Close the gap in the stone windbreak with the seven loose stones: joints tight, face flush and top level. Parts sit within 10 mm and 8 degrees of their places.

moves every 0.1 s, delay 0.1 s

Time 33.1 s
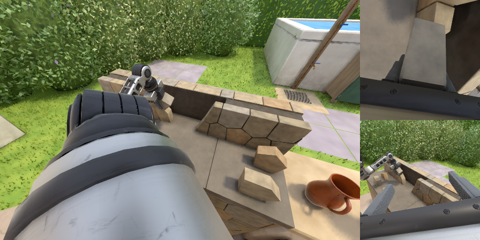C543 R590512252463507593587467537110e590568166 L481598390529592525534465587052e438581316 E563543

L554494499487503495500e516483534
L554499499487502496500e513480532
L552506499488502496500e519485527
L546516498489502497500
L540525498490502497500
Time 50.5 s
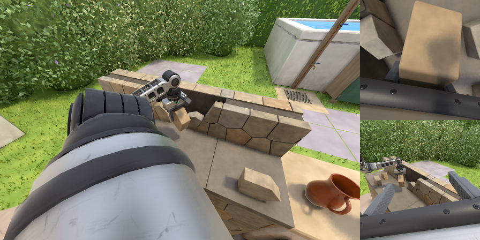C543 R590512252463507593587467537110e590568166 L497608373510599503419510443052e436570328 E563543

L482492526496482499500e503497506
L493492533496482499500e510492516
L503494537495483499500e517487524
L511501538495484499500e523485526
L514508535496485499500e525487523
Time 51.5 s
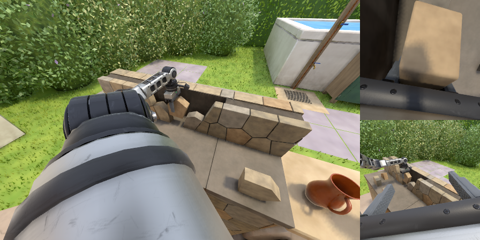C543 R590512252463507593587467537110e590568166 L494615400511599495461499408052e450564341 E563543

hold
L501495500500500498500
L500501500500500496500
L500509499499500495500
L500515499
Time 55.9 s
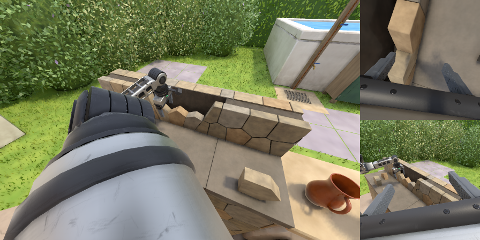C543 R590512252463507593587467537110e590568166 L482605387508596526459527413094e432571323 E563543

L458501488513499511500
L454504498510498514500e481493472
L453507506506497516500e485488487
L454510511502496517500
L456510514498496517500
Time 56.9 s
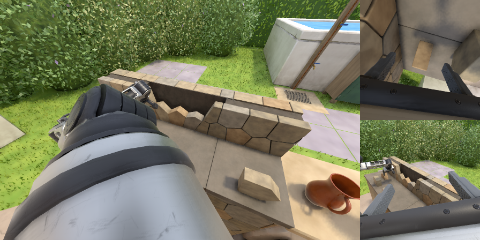C543 R590512252463507593587467537110e590568166 L433613392455583531457510410094e422568312 E563543

L466508513496496507500e503493513
L476506509497497505500
L488503505
hold
L500500500
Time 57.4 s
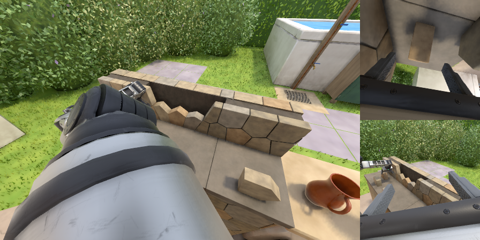C543 R590512252463507593587467537110e590568166 L420616397445580523461500408094e423564318 E563543

hold
L500500500
hold
L497503501
L491511504
L485520507
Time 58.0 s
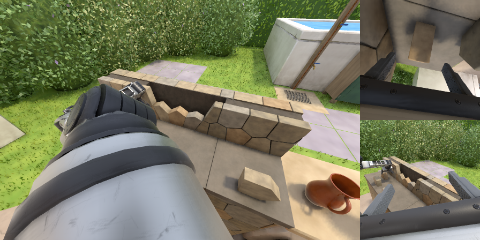C543 R590512252463507593587467537110e590568166 L419617398445580524461500408094e423564318 E563543

L480526510
L479529510
L480528508
L484523507
L488517505
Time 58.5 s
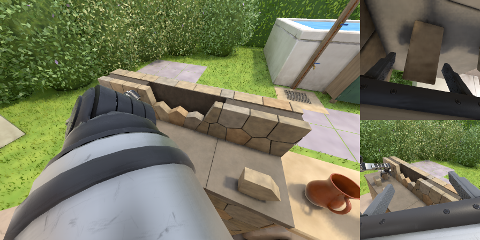C543 R590512252463507593587467537110e590568166 L408632402445580523462500408094e427567321 E563543

L493511503
L497505501
hold
hold
L500500500500500500460
L500500500500500500460
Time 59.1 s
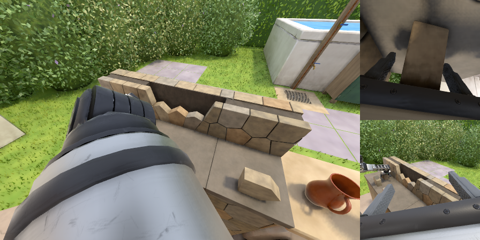C543 R590512252463507593587467537110e590568166 L406635404445580523461500408094e429569323 E563543

L500500500500500500460
L500500500500500500474
hold
hold
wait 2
L501488500e493493498
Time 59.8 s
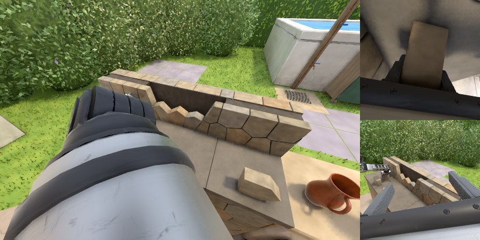C543 R590512252463507593587467537110e590568166 L406636404445580523461500408052e429569323 E563543

L505477500501501499500e487489494
L518466498504502497500
L533462491505503494500
L542467487506504492500
L546474486506504491500
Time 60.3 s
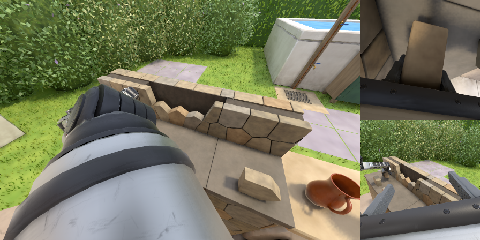C543 R590511252463507593587467537110e591568166 L413624401451582527459506409052e423565317 E563543

L548478486506504489500
L550479486507504487500e498507484
L550481486506504485500e500508485
L549482486505504484500e502511486
L548482486504504483500e503512488
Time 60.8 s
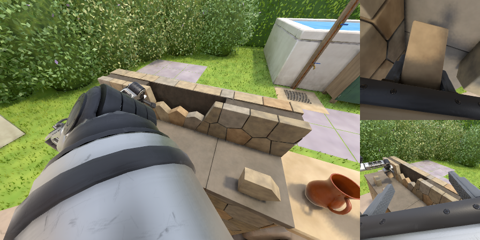C543 R590512252463507593587467537110e590568166 L439614393473588539456525414052e421570307 E563543

L547482486503504482500e504511490
L546482486502504482500e506511494
L545483486500504483500e508511498
L545483485497503483500e510510502
L545482485495503483500e511509506
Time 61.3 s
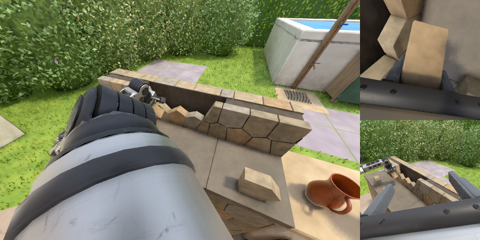C543 R590511252463507593587467537110e591568166 L464607385505590542461541418052e424576303 E563543

L545482484493503484500e512508511
L545482483491503485500e513506515
L545481483489503486500e514504519
L544482482487503488500e515503522
L545482482486504489500e517501525
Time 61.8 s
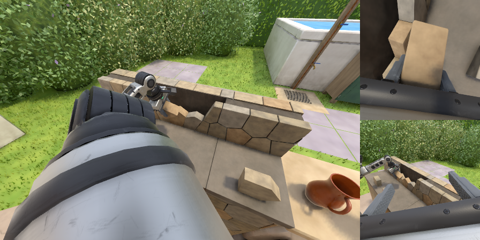C543 R590512252463507593587467537110e590568166 L488599376533591526468537413052e431580309 E563543

L546481483486504490500e519499528
L548480487486504492500e522495532
L550480492486504493500e525491535
L549482503487504494500e528486538
L544485516488504495500e529482539
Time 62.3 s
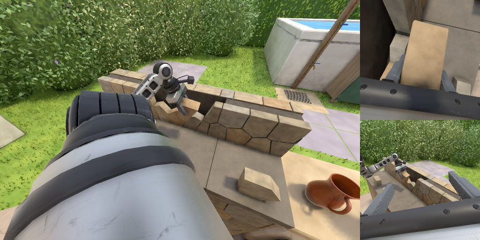C543 R590512252463507593587467537110e590568166 L514591369548588499466517407052e442578326 E563543

L533490529490503496500
L523494535492502497500
L515499530494502497500
L509501520496501498500
L504500510
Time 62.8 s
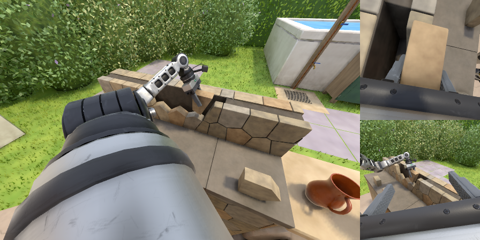C543 R590512252463507593587467537110e590568166 L530589382551583479461501408052e456568343 E563543

hold
L500496500500500499500
hold
L500498500
L501504499500500498500
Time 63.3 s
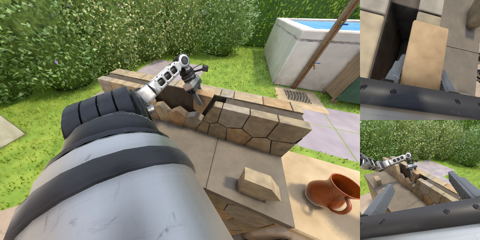C543 R590512252463507593587467537110e590568166 L531590384552582478461500408052e458567344 E563543

L502509498
L503512498499500499500
L503512498
L502511498500500499500
L501509499
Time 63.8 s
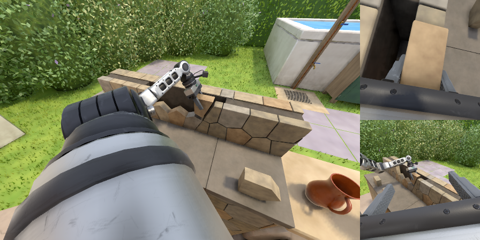C543 R590512252463507593587467537110e590568166 L533597384553581477461500408052e459570342 E563543

L501507499
L502506499
L501504499
L500501499
hold
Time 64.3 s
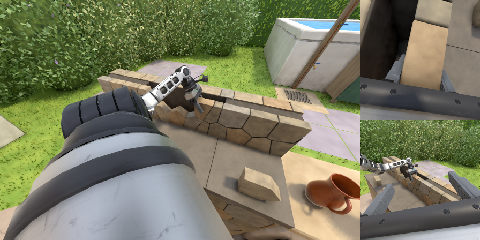C543 R590512252463507593587467537110e590568166 L534602384553582477461500408052e460572341 E563543

L500501499
hold
hold
L499497500
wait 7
L500499499500500500540
L500499500500500500540
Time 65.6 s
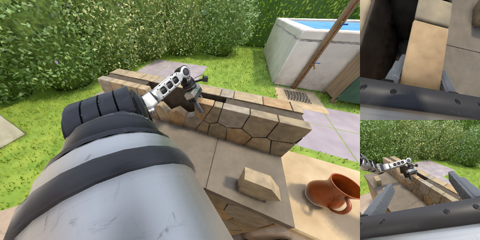C543 R590512252463507593587467537110e590568166 L534602383553581477461500408052e460572341 E563543

L499500500500500500537
hold
L498499500
L492489503
L484478506501500500500
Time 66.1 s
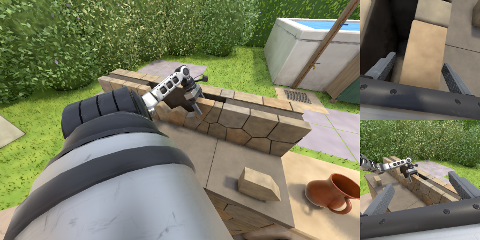C543 R590512252463507593587467537110e590568166 L533601384553581477461500408094e460571341 E563543

L475469508505499501500
L468466509509498502500
L461471506512497504500
L458480502515496505500
L458491498516496506500
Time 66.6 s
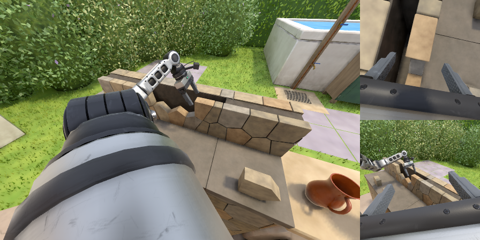C543 R590512252463507593587467537110e590568166 L519586388552585489464511407094e450567341 E563543

L460500496515496507500
L464506494515496508500
L466508493515496510500
L469510492514497511500
L471511492513497512500
